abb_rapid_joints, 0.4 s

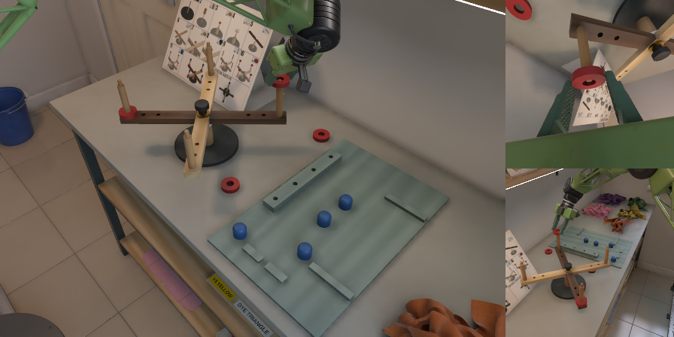R joints 8 48 75 37 69 62, 996 5 215, -3 57 -82, -100 -5 0, 47. Torso joints 666. Base. Camera 562 -791 773, 30 66 -69, 90 -43 -2
MoveAbsJ [8.0,47.8,75.4,36.8,69.0,62.1], vmax, fine, tool0;
g_MoveTo 47.1;
Set_torso [666.1];
Set_base [0.0,0.0,0.0];

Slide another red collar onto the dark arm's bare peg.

MoveAbsJ [8.0,48.4,76.0,37.1,68.0,61.3], vmax, fine, tool0;
g_MoveTo 41.2;
Set_base [0.0,0.1,0.0];
